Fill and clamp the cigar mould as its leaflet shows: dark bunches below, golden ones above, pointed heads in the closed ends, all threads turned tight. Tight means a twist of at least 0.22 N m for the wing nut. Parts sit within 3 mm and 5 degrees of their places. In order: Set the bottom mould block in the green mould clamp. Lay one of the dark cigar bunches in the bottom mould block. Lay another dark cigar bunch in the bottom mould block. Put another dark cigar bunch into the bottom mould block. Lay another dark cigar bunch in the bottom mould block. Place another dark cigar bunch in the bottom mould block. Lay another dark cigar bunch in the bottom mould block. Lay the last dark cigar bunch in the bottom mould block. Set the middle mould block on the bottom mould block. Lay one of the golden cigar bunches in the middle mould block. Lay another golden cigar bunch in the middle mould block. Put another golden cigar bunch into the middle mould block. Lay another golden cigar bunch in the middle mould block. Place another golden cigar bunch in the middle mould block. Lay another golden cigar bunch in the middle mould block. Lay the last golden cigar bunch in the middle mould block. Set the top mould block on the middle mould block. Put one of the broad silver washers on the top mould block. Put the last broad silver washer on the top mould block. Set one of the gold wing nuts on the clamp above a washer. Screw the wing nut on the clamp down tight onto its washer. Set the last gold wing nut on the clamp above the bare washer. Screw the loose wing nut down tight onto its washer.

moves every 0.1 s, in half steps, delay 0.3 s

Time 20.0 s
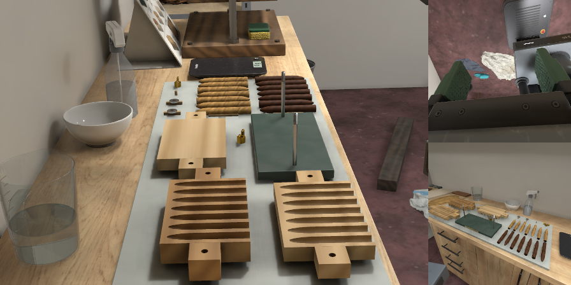C524 R592571471500600501469499595094e638521543

hold
R488510500500502500500
R470524500500506500460
R443544500500510500460
R423560501500512500461
R409572501500514500500
R405576500498516500500
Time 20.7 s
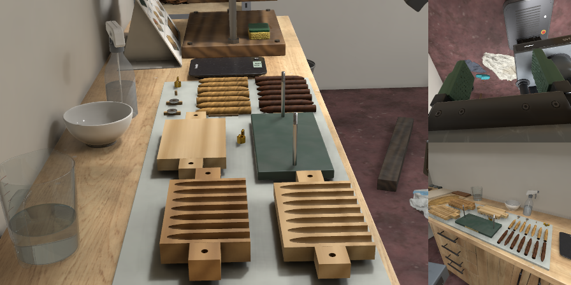C524 R588574471500600501471499596081e637521542

R403580500498516502500
R403582502500516502500
R405584501500516502500
R407586501498516502500
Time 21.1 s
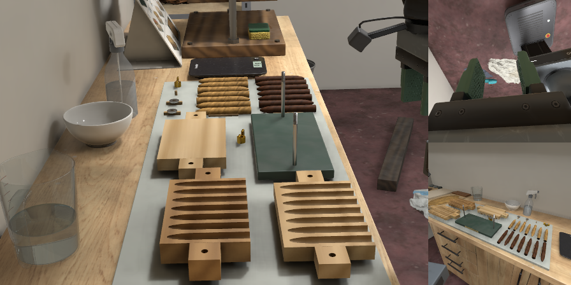C524 R569589471501600500481500598047e628523534

R411582501498514502500
R415580500500514500500
R427568500500512500500
R441556500498510502500
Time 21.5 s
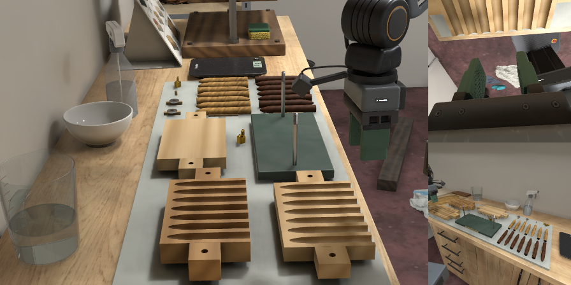C524 R550607472500600500493500600047e614530525

R462538499498506502500
R484526500
R496516499
hold
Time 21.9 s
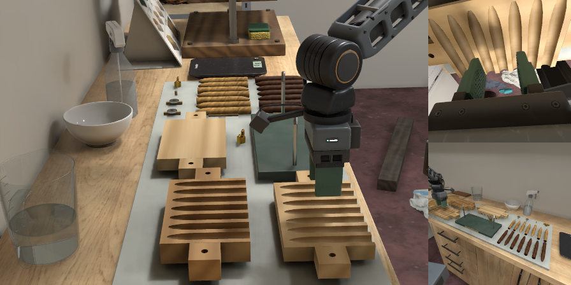C524 R536620472500600500501500600047e601539520

hold
R500504500
R502518500
R502534500502500500500
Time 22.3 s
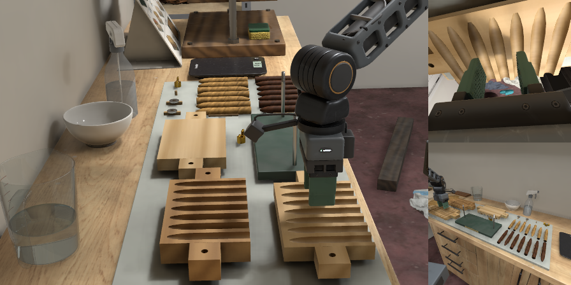C524 R535623472500600500501500600047e599541519

R502538500
R502532500
R502516500
hold
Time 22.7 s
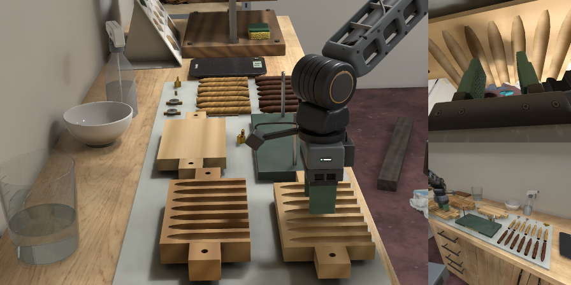C524 R535628472500600500501500600047e598542518

hold
R500500502500500500460
R500500502500500500460
R500500500500500500460
R500500500500500500460
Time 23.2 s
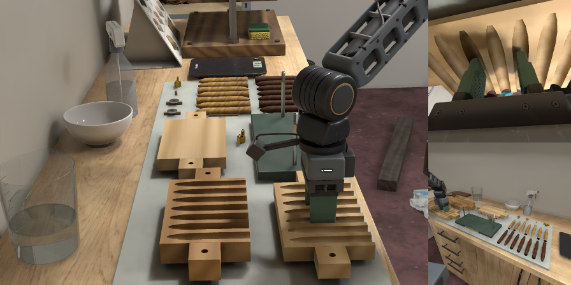C524 R536631472500600500501500600047e597543517

hold
hold
hold
hold
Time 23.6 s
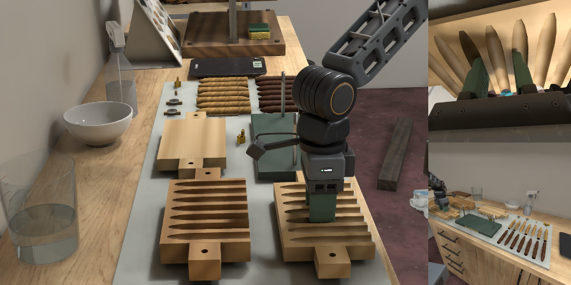C524 R536631472500600501501499600037e597543517

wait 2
R500484500
R500462502
R498430512
R497406525
R497392535
R498386541
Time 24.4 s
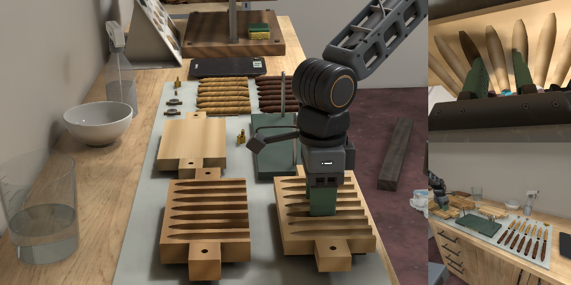C524 R536626472500600501501499600037e598542518

R499388551
R497394561
R498414581
R496438600
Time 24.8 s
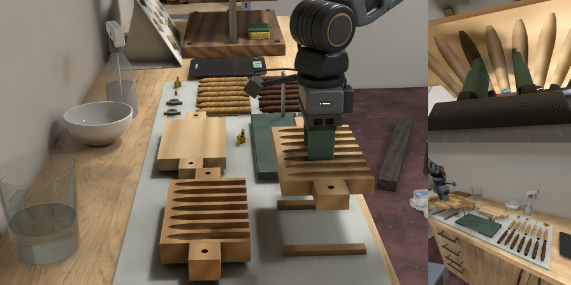C524 R535605479500600500501500600037e604536524

R494468614
R493490620
R493508622
R495516622
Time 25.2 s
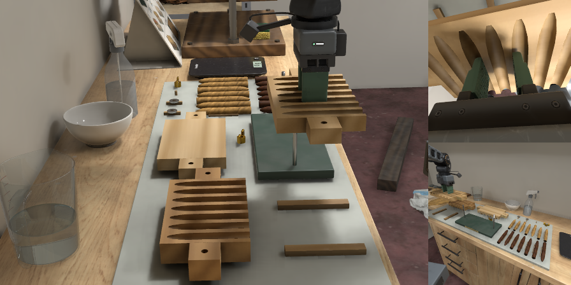C524 R534589497500600500501500600037e610530533

R495520622
R495522620
R495526618
R494526612
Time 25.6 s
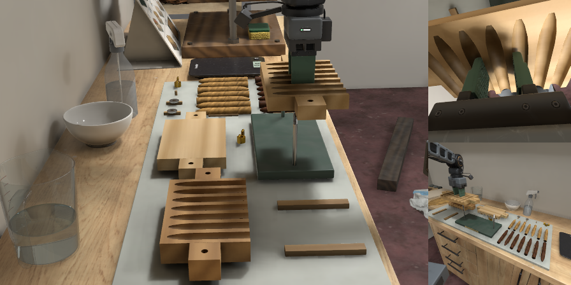C524 R533591522500600500501500600037e614526542

R496522596
R496516573
R498514543
R498514516
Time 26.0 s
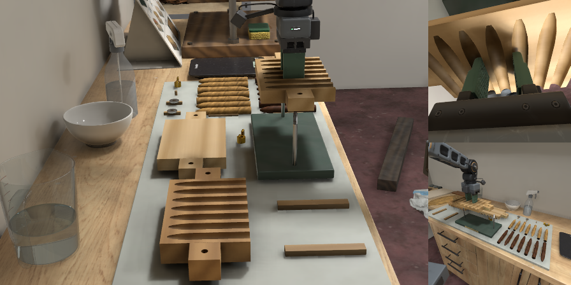C524 R532596546501600500501500600037e615525548

hold
R500502498
hold
hold
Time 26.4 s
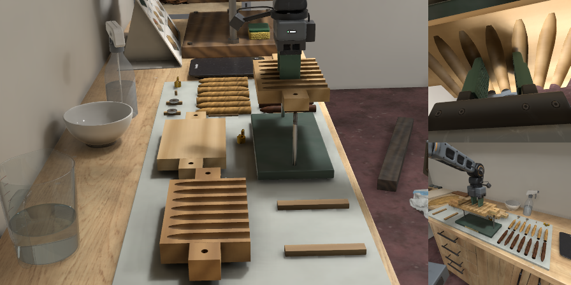C524 R531600553501600500501500600037e613526551

R500500498
R500502498
R500504498
R500504498
R500506498
R500508498
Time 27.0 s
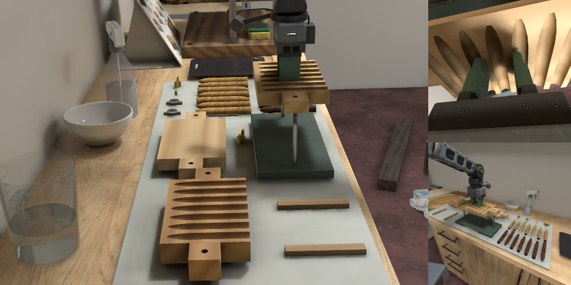C524 R531601553500600500501500600037e613526551

R500508500
R500508500498500500500
R500504500
R500500500
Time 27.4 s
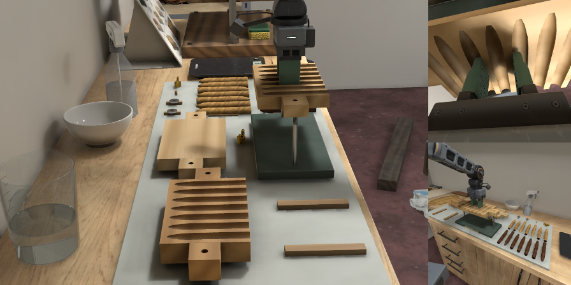C524 R531602553501600501501499600037e612526551

hold
R500498500
hold
R500510500
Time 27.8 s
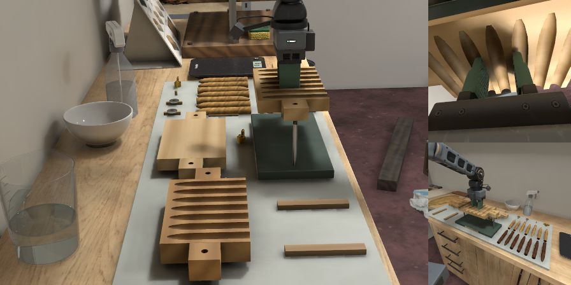C524 R531604552501600500501500600037e612526551

R500530500
R500550500
R498560500
R498570502
R498594502
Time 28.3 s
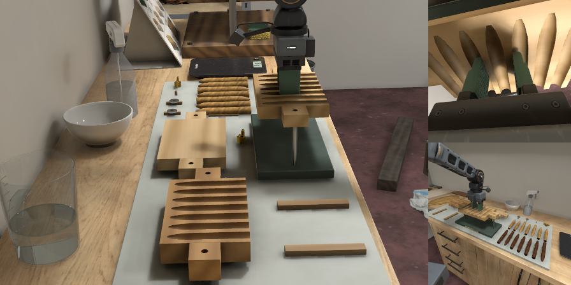C524 R531608552500600500501500600037e611527551

R492502501500500500500
R490502501
hold
R492500501496500499500
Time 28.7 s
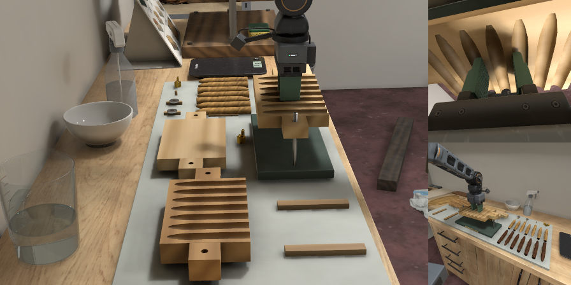C524 R531610552499600504501496600037e609527550

hold
hold
hold
R492504503
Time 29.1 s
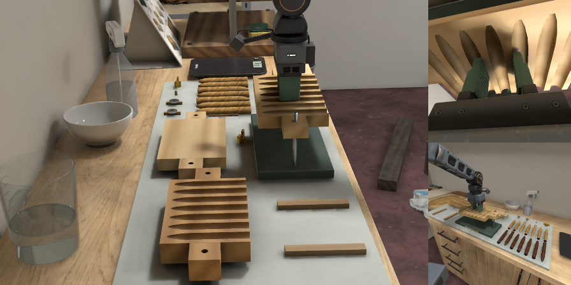C524 R531609552501600503501497600037e610527550

R496502501
R498502500
hold
hold
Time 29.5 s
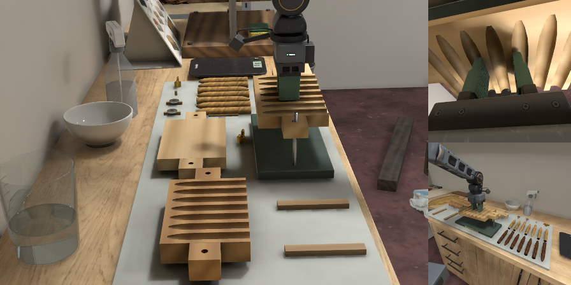C524 R531609552501600503501497600037e610527550

R500500498
R498500498
R498500500
hold
R498502500
R500502500
R500502498
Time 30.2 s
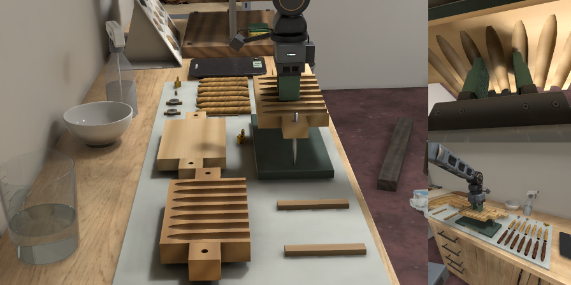C524 R531609552500600503501497600037e610527550

R500500498
hold
R497500496
R497502494
R495500497
hold
R493502497
R493500497
R495500497
R498500498
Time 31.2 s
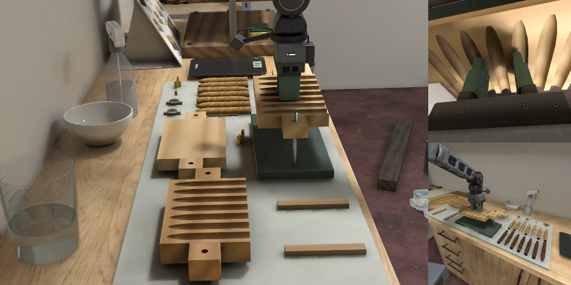C524 R531609552501600502501498600037e610527550

R500500500
R502500502
R503500504
hold
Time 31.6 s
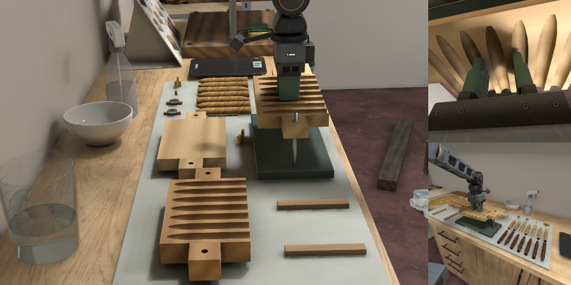C524 R531609552500600502501498600037e610527550

hold
R502502502500502500500
hold
R501502504
